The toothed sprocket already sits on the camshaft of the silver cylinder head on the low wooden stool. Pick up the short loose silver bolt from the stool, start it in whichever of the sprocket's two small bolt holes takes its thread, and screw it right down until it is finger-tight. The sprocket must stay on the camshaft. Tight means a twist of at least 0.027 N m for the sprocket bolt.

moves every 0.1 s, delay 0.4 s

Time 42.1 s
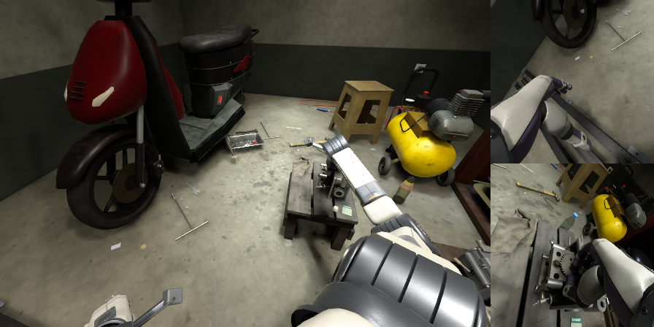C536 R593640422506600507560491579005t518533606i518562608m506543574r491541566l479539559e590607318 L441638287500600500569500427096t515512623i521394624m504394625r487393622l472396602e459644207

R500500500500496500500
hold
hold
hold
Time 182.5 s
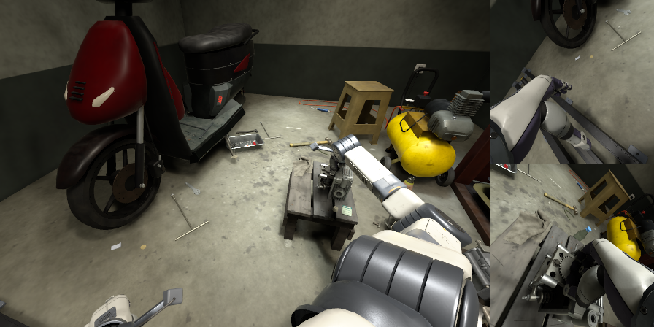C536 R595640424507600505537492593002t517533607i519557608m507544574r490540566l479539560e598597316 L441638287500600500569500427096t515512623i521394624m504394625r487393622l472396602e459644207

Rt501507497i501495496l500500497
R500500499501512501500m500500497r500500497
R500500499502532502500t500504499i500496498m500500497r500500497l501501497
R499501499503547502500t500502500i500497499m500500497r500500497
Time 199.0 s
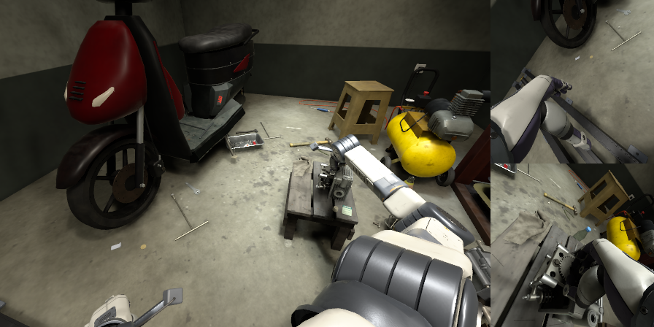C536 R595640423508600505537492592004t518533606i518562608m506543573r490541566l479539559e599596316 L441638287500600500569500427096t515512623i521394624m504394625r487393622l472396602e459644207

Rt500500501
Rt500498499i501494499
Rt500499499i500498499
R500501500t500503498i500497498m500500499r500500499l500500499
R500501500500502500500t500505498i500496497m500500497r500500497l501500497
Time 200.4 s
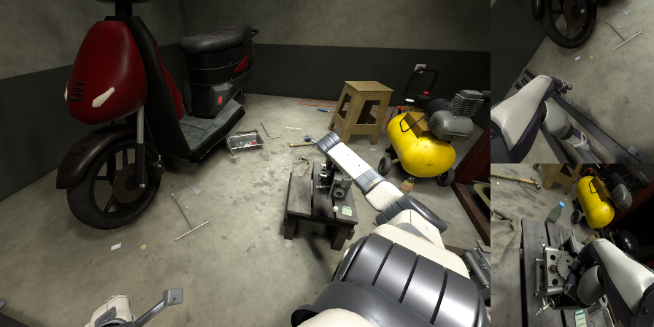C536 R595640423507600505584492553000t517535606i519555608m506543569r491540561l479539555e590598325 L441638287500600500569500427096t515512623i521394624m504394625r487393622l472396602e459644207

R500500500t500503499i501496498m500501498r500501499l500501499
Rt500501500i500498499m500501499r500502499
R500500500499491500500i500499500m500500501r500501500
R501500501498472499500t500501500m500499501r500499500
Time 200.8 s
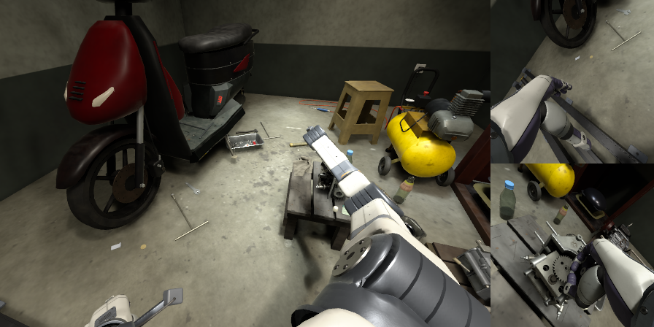C536 R594640422507600505599492507000t518535606i519555608m506543565r490541558l479541553e578599335 L441638287500600500569500427096t515512623i521394624m504394625r487393622l472396602e459644207

R501501501497456498500t500498500i500501500l500499500
R501500501496448497500t500496501i500504499r500499500
R500500501496447497500
R500500502496446498500t500497500
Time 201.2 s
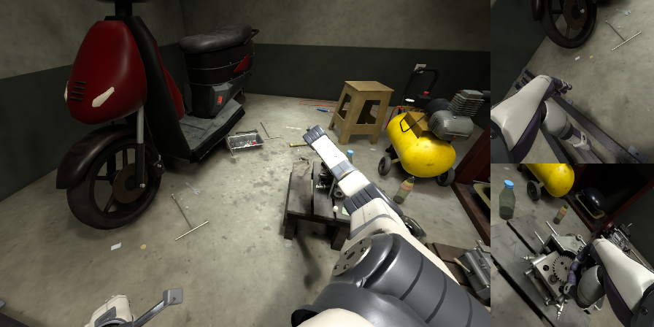C536 R594640422507600505599492507000t518535606i519555608m506545563r490542557l478542552e578599334 L441638287500600500569500427096t515512623i521394624m504394625r487393622l472396602e459644207

R500500502498456498500
R501500501500475499500
hold
Rt500502500i500502500m500500504r500499504l500500503
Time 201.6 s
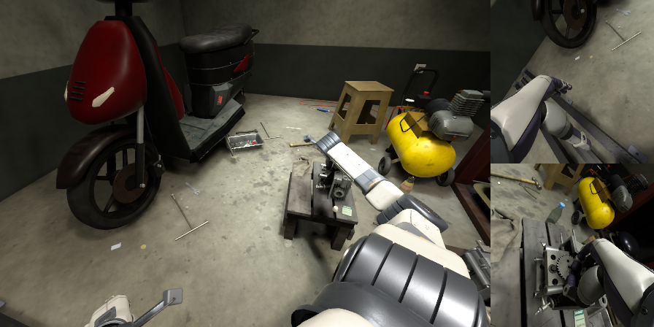C536 R595640423508600504571492570004t518532606i519558607m506544564r490541557l478541552e594597322 L441638287500600500569500427096t515512623i521394624m504394625r487393622l472396602e459644207

R500500500500500500500m500500506l501499503
Rm500500506
Rt500503501i500497501m500500506r500500506l501499506
Rt500504501i500496501
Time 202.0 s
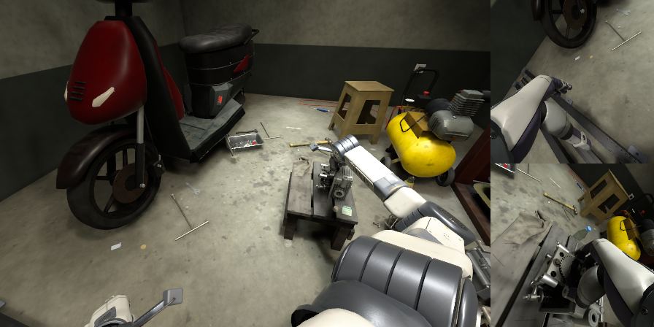C536 R595640423507600505537492592005t518531606i519559607m506544564r490541557l478541552e599596316 L440638287500600500569500427096t515512623i521394624m504394625r487393622l472396602e459644207

Ri500495500
Rt500498500i501494500l500500501
R501501500i501495499
Rt500500499i500499499
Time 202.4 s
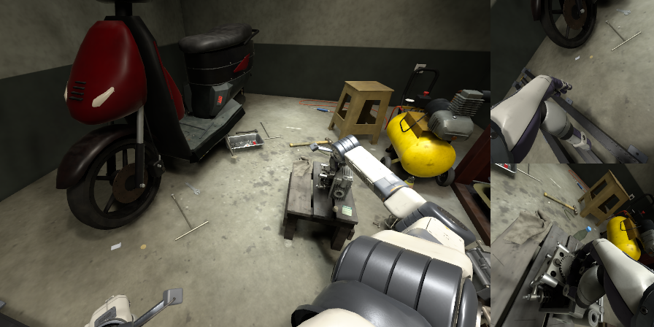C536 R595640423507600505537492592003t518533606i519560608m506543572r490540562l479540556e599596316 L441638287500600500569500427096t515512623i521394624m504394625r487393622l472396602e459644207

Rt500504498i500498497m500500499r500500499l500500498
Rt501506497i501496496m500500497r500500497
R500501500500501500500t500504498i500497498l501500497e502497501
R500500499501516501500i500496498m500500497r500500497
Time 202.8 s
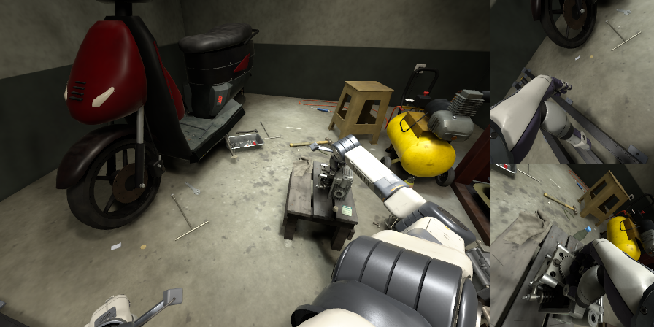C536 R595640423507600506537492592001t518533607i519555609m506543574r490540566l479539560e599596316 L441638287500600500569500427096t515512623i521394624m504394625r487393622l472396602e459644207

R499500499502535502500t500503499m500500497r500500497l501501497
R499501499503549503500i501495498m500500497r500500497
R499501498504553503500t500504499m500500497r500500497l500500498
R499500498504554502500t501505498i501494497m500500497r500500497l500500498
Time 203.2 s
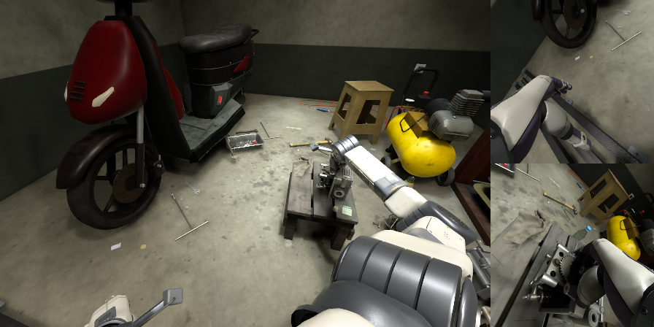C536 R595640423507600505539492592000t518535605i519555607m507543571r490540563l479539557e600596316 L441638287500600500569500427096t515512623i521394624m504394625r487393622l472396602e459644207

R499501499503552502500m500500497l500500498
R499500499502537501500m500500497r500501498l500501498
R499500500501518501500l500501498
R499500500m500501498r500501499
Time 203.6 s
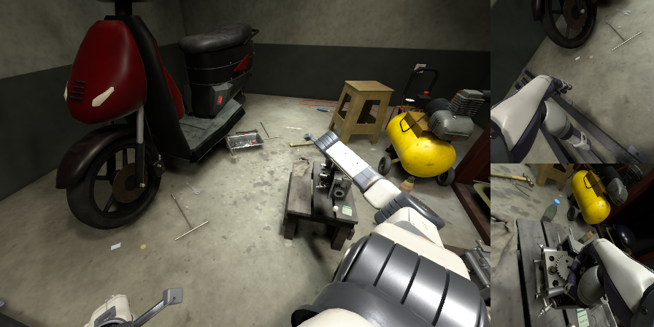C536 R595640423507600506587492548000t517535606i519555607m507544567r490540560l479540554e592597325 L441638287500600500569500427096t515512623i521394624m504394625r487393622l472396602e459643207

hold
Rm500501499r499501499l500501499
R500500500499494499500t501503498i501496498r500501499
R500500501498476499500t500501500i500499500r500500501l500500501
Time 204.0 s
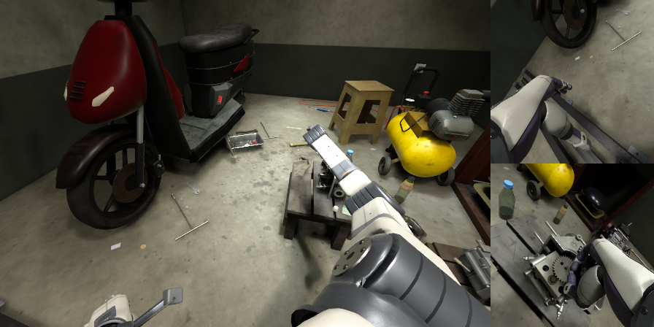C536 R595640422507600505600493506000t518535606i519555607m507544564r490541557l478541552e578598335 L441638287500600500569500427096t515512623i521394624m504394625r487393622l472396602e459643207

R500500502497458498500t500498500i500501500m500499501r500499501l500499501
R500500502496447498500t500496501i500504500e540502464
R500500501496445497500
R501500501497446498500t500498500i500502500
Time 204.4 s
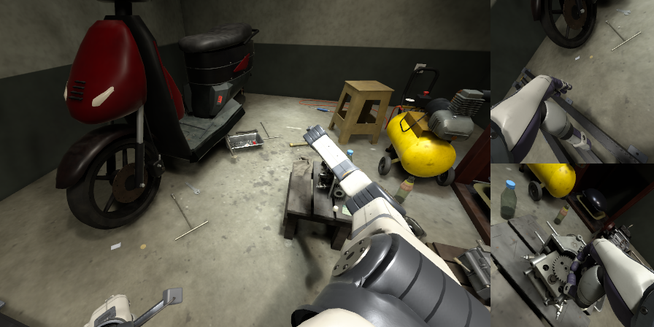C536 R595640422507600505599492509000t518535606i519555607m507545563r490542556l478542551e579598335 L441638287500600500569500427096t515512623i521394624m504394625r487393622l472396602e459643207

R501500501498454498500
R501500501499472499500
Rt499501500i499502500m500500504r500500503l501500502
Rm500500506r500500504l500500503
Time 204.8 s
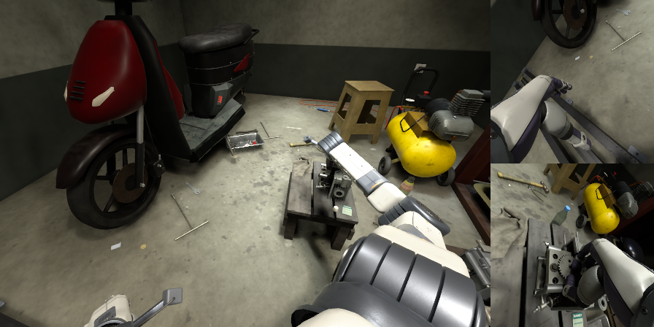C536 R594640423507600504566492575004t518532606i519559608m507544564r490541557l478541552e593598322 L441638287500600500569500427096t515512623i521394624m504394625r487393622l472396602e459644207

Rt500501500m500499507l500499503
Rt500502500i500498500m499500507r500500506l501498506
Rt500505500i500495500
Ri501495500
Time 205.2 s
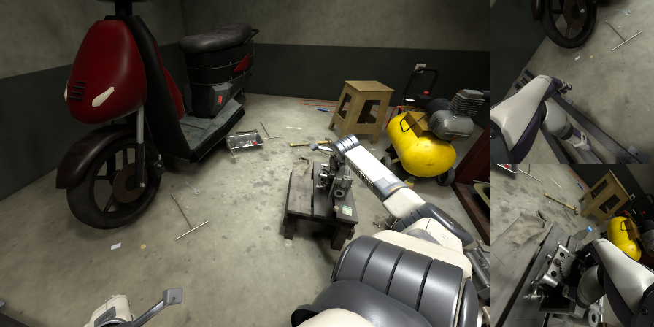C536 R595640423507600505537493593005t518532606i518560608m507544566r490540559l478541553e599597316 L441638287500600500569500427096t515512623i521394624m504394625r487393622l472396602e459644207

Rt500502500i501495500
Rt500498500i500495500
Rt500500499i500498499
Rt501503498i501497497m500500498r500500498l500501498
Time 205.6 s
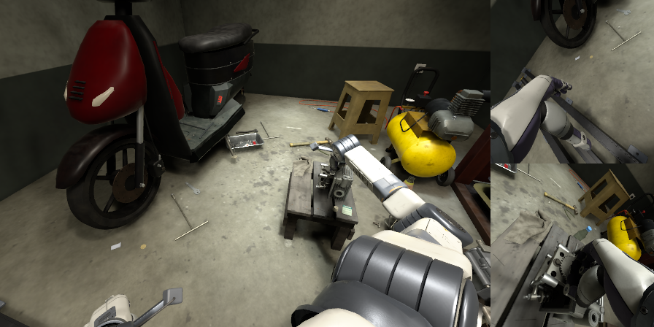C536 R595640423507600505537493592001t517535606i518558608m506543574r490540565l479539559e599597316 L441638287500600500569500427096t515512623i521394624m504394625r487393622l472396602e459643207

R500501500m500500497r500500497l501500497
Ri500497498
R500500500501514501500i500497499m500500497r500500497l500500498
R500501499502534502500m500500497r500500497l500501498
R499501498503549502500m500500497
R499501498504554502500t500504499i501496498m500500497r500501498l500501498
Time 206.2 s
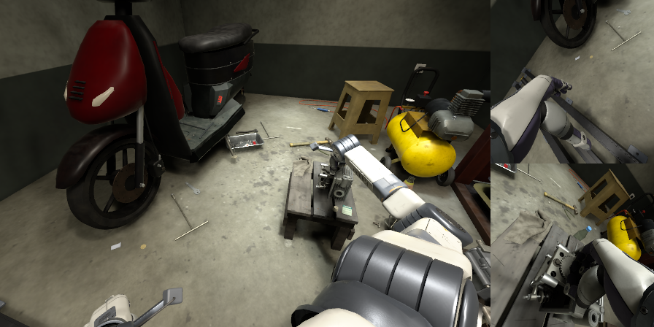C536 R595640423507600505538493592000t518535606i519555608m506543572r490540564l479539558e599597316 L441638287500600500569500427096t515512623i521394624m504394625r487393622l472396602e459643207

R499500499504555502500r500501498
R499500499503553502500t500504499i501495498m500500497r500501497l500501498
R499500499502538501500t501505498i501495497l500501498
R499500499501518500500t501506498i501494497m500501498r499501498
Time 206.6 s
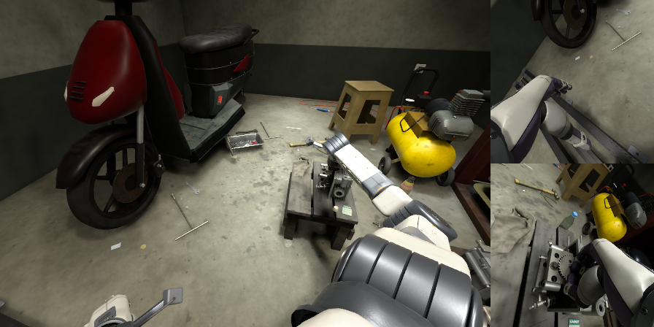C536 R595640423506600505570492571000t518535605i519555608m506543569r490540561l479540555e594599321 L441638287500600500569500427096t515512623i521394624m504394625r487393622l472396602e459644207

Rt501505498m500501498r499501498l500501498
Rt500503499i500496498
Rt500502499i500497498m501500500r500501500l501500500
R500500500499494500500t500501500i500498499m500500501r500500501l500499501
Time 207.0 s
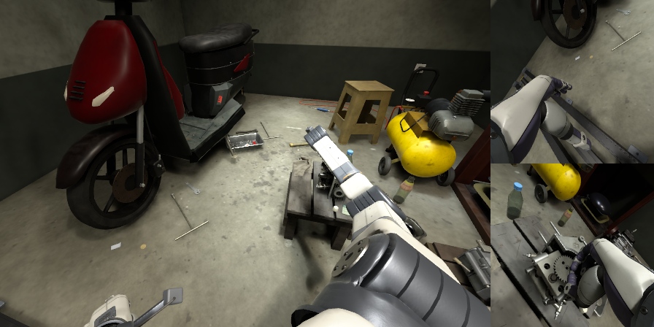C536 R594640422507600505599493515000t517535606i519555608m506544566r490541558l479541553e578599334 L441638287500600500569500427096t515512623i521394624m504394625r487393622l472396602e459643207

R501500500498477499500i500499500e526498483
R502500501497458498500t500499500i500501500m499500500l500501500
R501500501496447498500t500496501i500503500r500500499l500501500
R500501502496445498500t500496501i500504500
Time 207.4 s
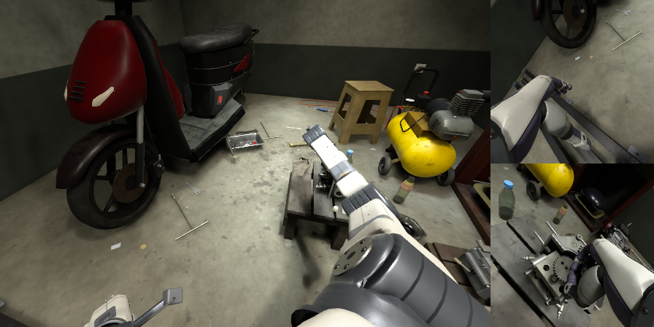C536 R594640422507600505599492507000t517536606i519555608m506544563r490542556l478542551e576599335 L441638287500600500569500427096t515512623i521394624m504394625r487393622l472396602e459644207

R500500502497446498500t500497501
R501500501498453498500t499498500
R501500500499472498500t499498500
R501500500500489499500
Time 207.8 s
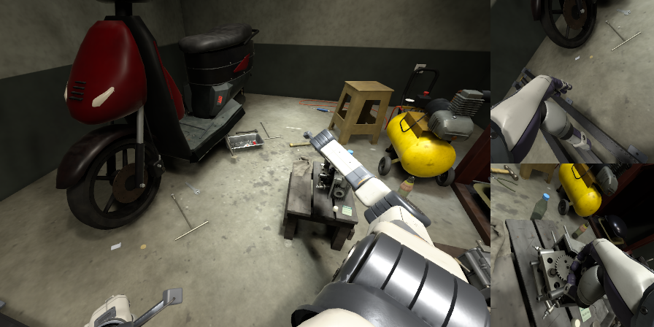C536 R595640423507600504585492552001t518534606i519557608m506544564r490542557l478542552e590598326 L441638287500600500569500427096t515512623i521394624m504394625r487393622l472396602e459644207

Rt500499500
Rt500502500i500502499m501499504r500499502l500500501
Ri500497499m501499510r500498509l501497507
Rt500505500i500495500r500498509l501497508
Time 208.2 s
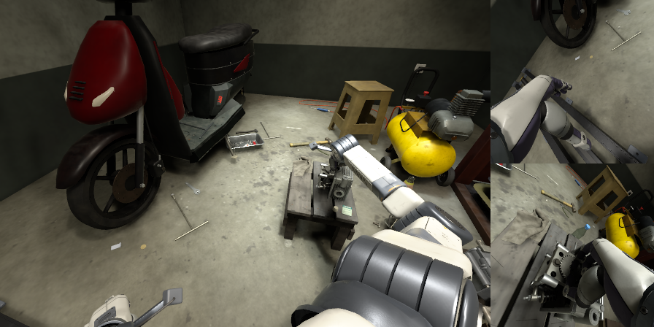C536 R595640423508600505539493592005t517532606i519560608m506544564r490542557l478542552e599596317 L441638287500600500569500427096t515512623i521394624m504394625r487393622l472396602e459644207

Rt500505500
Ri500495500
Rt500499500i500499499
Rt501501498i501497497m500500499r500501499l501500498
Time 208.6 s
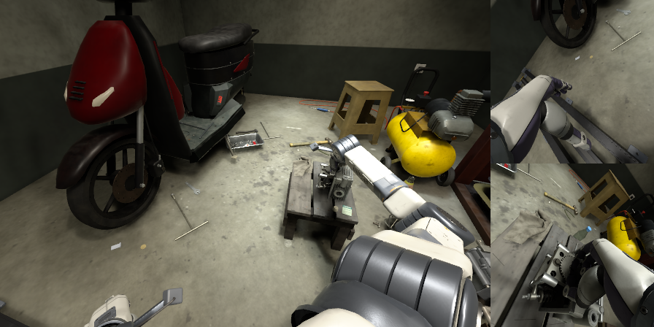C536 R595640423507600505537493593004t517532606i518560608m506543568r490541560l478541554e599596316 L441638287500600500569500427096t515512623i521394624m504394625r487393622l472396602e459644207

Rt501504497i501495496m500500497r500500497
R500501500501514501500t501505497l501500497
R500501499502534502500t501505498i501494498m500500497r500500497l501500497e488501514
R499501499503549503500m500500497r500500497
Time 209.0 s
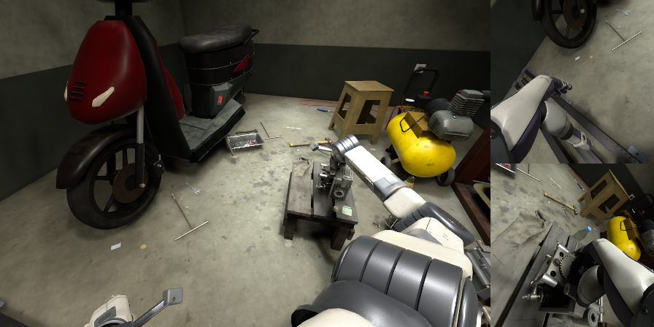C536 R595640423507600505537492592000t517535607i518556609m507543574r490540566l478539560e599596316 L441638287500600500569500427096t515512623i521394624m504394625r487393622l472396602e459644207

R499501499504555503500i501494497m500500497r500500497l501500498
R499501499504555502500m500500497r500500497l500500498
R499501499504553502500t500506498m500500497l500500498
R498500499502538501500m500500497r500501497l500500498
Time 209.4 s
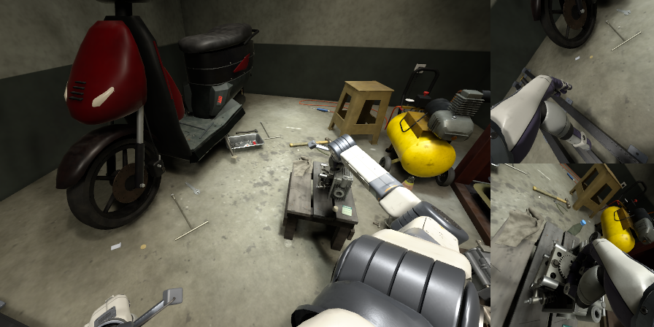C536 R595640423507600505548492587000t518535605i519555607m507543571r490540563l479539557e597597319 L441638287500600500569500427096t515512623i521394624m504394625r487393622l472396602e459644207

R499500500501518500500
Rm500501498l500501498
hold
Rm500501498r500501499l500501499
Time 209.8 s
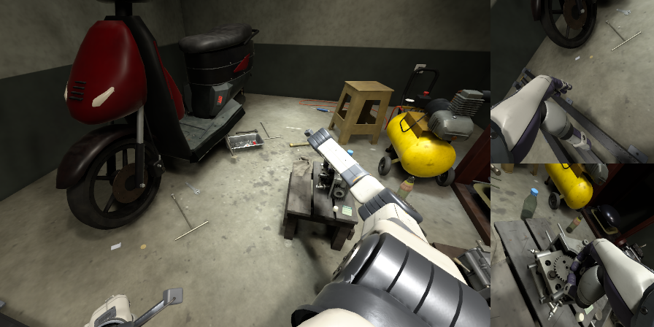C536 R595640422507600506597492522000t517535606i519555608m507543567r490540559l479539554e582599332 L441638287500600500569500427096t515512623i521394624m504394625r487393622l472396602e459644207

R500500500499494500500t501504498i501496498m500500499
R501501501498476499500t500501500i500499500m500500501r500500501
R501501501497459498500t500498500i500502500r500499501l500499501
R501501501496449498500t500496500i500504500
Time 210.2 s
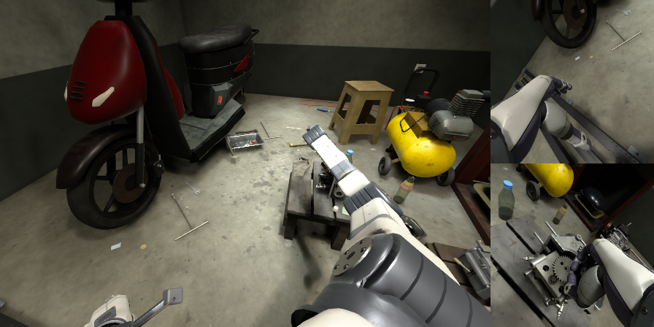C536 R594640422508600505599492507000t517535606i519555608m507544564r490541557l479540552e578598335 L441638287500600500569500427096t515512623i521394624m504394625r487393622l472396602e459644207

R500500502496446498500
R500500502496446498500
R500499501497452497500i499501500
R501499501499470498500
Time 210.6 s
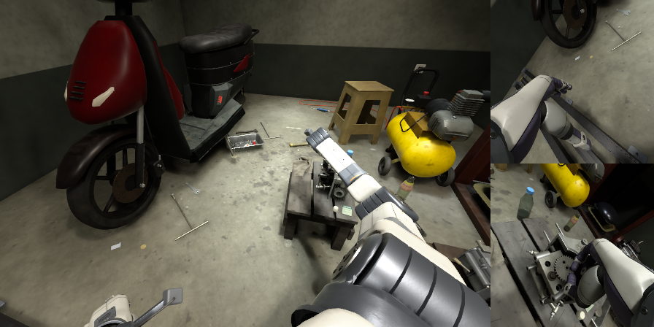C536 R595640423507600505593491535000t517535606i519555608m507544564r490541558l478540552e586598329 L441638287500600500569500427096t515512623i521394624m504394625r487393622l472396602e459644207

Ri500501500m500499500
Rt500501501i500502500m500499505r500500502l500500503
Rm500499507r500501505l501500503
Rt500501500i500499500m499500509r500499506l501500506
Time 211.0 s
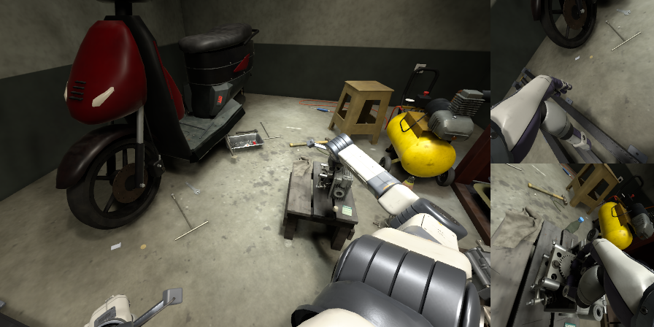C536 R595640423508600504547493588005t518532606i519559608m507545565r490540558l478539552e598596318 L441638287500600500569500427096t515512623i521394624m504394625r487393622l472396602e459644207

Rt500505500i500495500r500500506l501500505
R500501500
Rt500504500i501495500
Rt500498500i501495500
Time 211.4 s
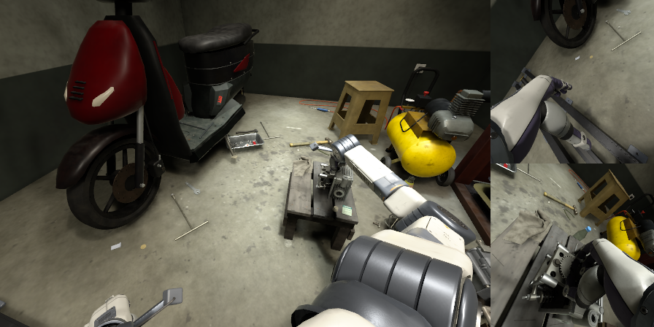C536 R595640423508600505537492592005t518532606i518561608m507543567r490540559l478539554e599596317 L441638287500600500569500427096t515512623i521394624m504394625r487393622l472396602e459644207

R500501500i500495499
Rt501501498i500498498m500500499
Rt501505497i501497497m500500497r500500498l500500498
Ri501496497r500500497
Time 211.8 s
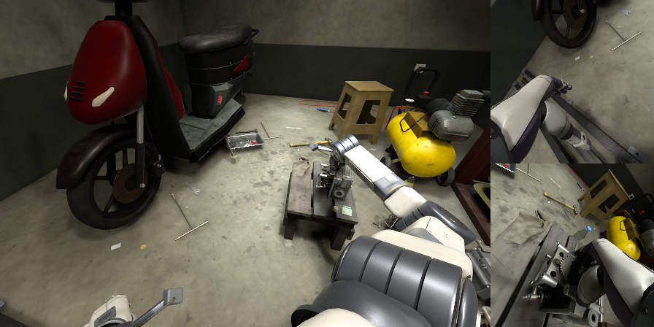C536 R595640423507600505538492592000t517535607i519556608m506543574r491540566l479539559e599596317 L441638287500600500569500427096t515512623i521394624m504394625r487393622l472396602e459644207

R500500499501512501500t500505498i501494497m500500497l501500497e498499504
R500501499502531502500m500500497r499500497
R499501499503547503500m500500497r499500497l501500497
R499501498504552503500t500505498i501493496m500500497r500500497
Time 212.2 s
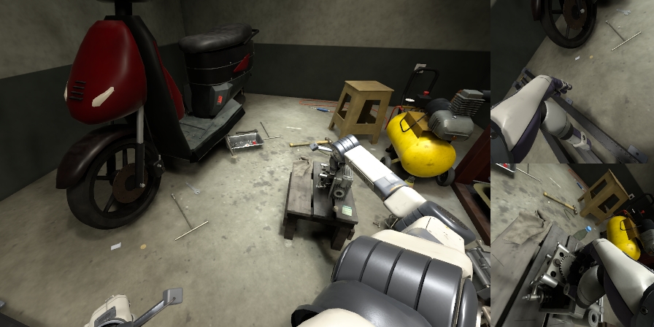C536 R595640423507600505538492592000t518535606i519555608m506544572r491540565l479539559e599596317 L441638287500600500569500427096t515512623i521394624m504394625r487393622l472396602e459644207

R499501498504553502500t501505498m500500497r500500497l500500498
R499501499503553502500m500500497r500501497l500500498
R498500499502541502500m500500497l500500498
R498500500501522501500
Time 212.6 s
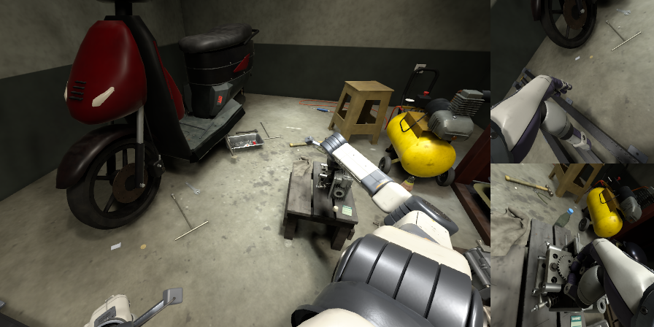C536 R595640423507600505568492573000t517535606i519555608m506544569r490540562l479539556e595596321 L441638287500600500569500427096t515512623i521394624m504394625r487393622l472396602e459644207

Rm500501498r500501498l500501499
hold
hold
R501501501499480499500t500503499i501497498
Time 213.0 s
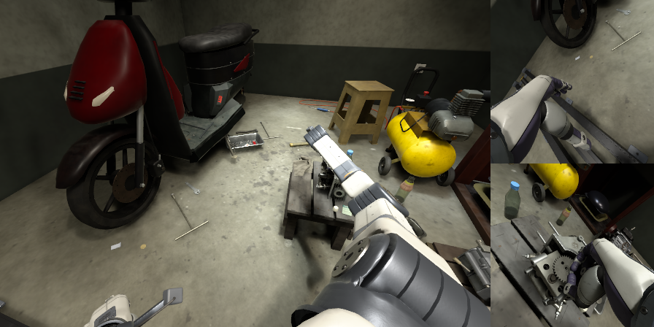C536 R595640422507600505599493509000t518535606i519555608m506544565r490541558l479539553e580598334 L441638287500600500569500427096t515512623i521394624m504394625r487393622l472396602e459643207

R501501501497460498500t500499500i500499500m500499501r500500501l500499500
R500501501496448497500t500498500i500502500e541502464
R500500502496444497500t500496500i499504500
R501500502497445498500
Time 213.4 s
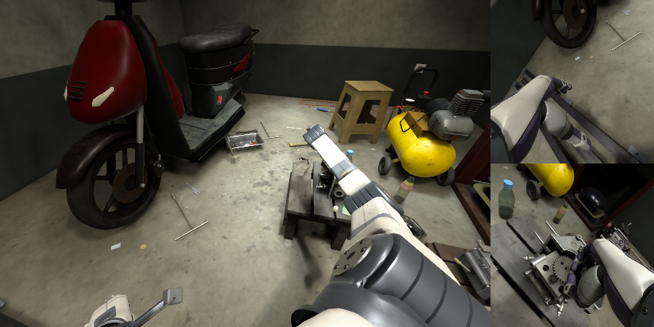C536 R594640422507600505600493507000t518535606i519555608m506545564r490542557l478540552e578598335 L441638287500600500569500427096t515512623i521394624m504394625r487393622l472396602e459644207

R501499502497451498500
R500499501499468498500t500498501i500501500
R500499500500487499500
Rt500502500i500502500m500500504r500498503l501500502
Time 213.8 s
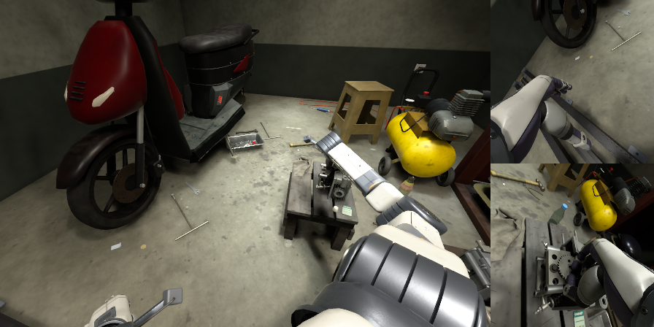C536 R595640423507600504569492572003t518532605i518558608m506544565r490542558l478539552e592598323 L441638287500600500569500427096t515512623i521394624m504394625r487393622l472396602e459644207

Rm500500506r500497504l500501504
Rt500502500m500500506r500499506l501500504
Rt500505500i501495500m500500506r500501506l500500506
hold
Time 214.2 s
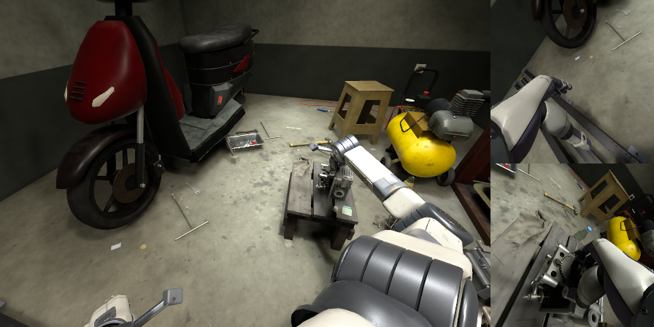C536 R595640423507600505537493593006t518530606i518559608m506544565r490542558l478539552e599597316 L441638287500600500569500427096t515512623i521394624m504394625r487393622l472396602e459644207

R500501500t500504500i500495500
Rt500498500i500495500
Rt500501499i500497498r500500499l501500499
Rt501505497i501494496m500500497r500500497l501500497
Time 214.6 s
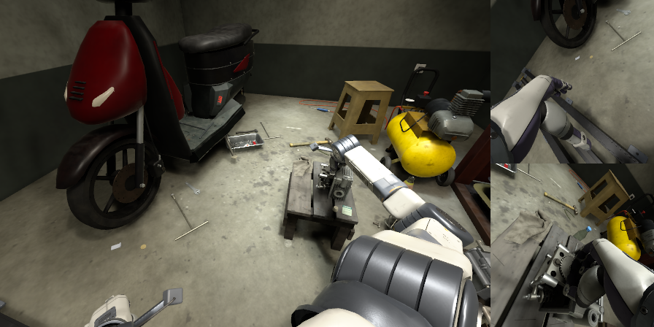C536 R595640423507600505537493592001t518534606i519558608m506543573r490540565l479539558e599597316 L441638287500600500569500427096t515512623i521394624m504394625r487393622l472396602e459644207

R500501500t501509495i502492494
Rt501507497i501493496m500500497r500500497l501500497
Rt500505498i501495497m500500497r500500497
Rm500500497l500500498
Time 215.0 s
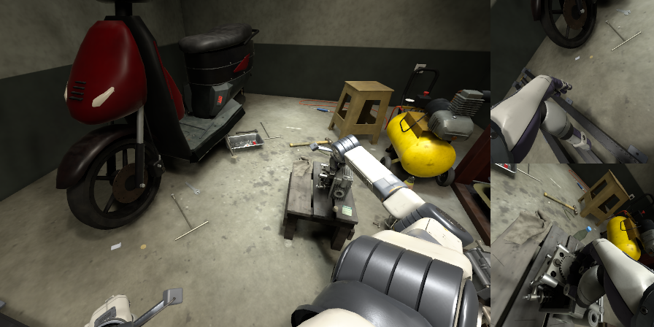C536 R595640423507600505537492592000t517534606i519555608m506543574r490541566l479539559e599597316 L441638287500600500569500427096t515512623i521394624m504394625r487393622l472396602e459644207

R500500500501511501500t500505497m500500497r499500497l500500498
R500501499502530502500t500507497i501493496m500500497l500500498
R500501499503546502500m500500497r500500497l500501498
R499501499503553502500t501508497i502492496m500500497r500501497l500501498
